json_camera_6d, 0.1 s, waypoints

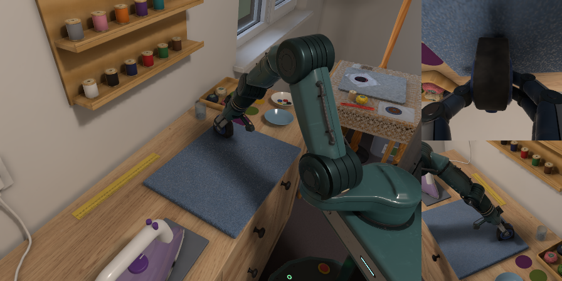R 46 -60 1030, -30 39 87, -73 49 -47, 26, tips 0 -20 121, 10 21 123, -10 20 123. Camera 649, 0 -79 -61
{"arm": {"position": [0.046, -0.060, 1.030], "rotation": [0.614, 0.777, -0.137, -0.731, 0.493, -0.472], "gripper": 0.026, "thumb": [0.000, -0.020, 0.121], "index": [0.010, 0.021, 0.123], "middle": [-0.010, 0.020, 0.123]}}

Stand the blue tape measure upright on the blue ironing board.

{"arm": {"position": [0.047, -0.057, 1.031], "rotation": [0.609, 0.780, -0.144, -0.736, 0.489, -0.467], "gripper": 0.012, "thumb": [0.000, 0.001, 0.113], "index": [0.010, 0.003, 0.117], "middle": [-0.010, 0.004, 0.117]}}
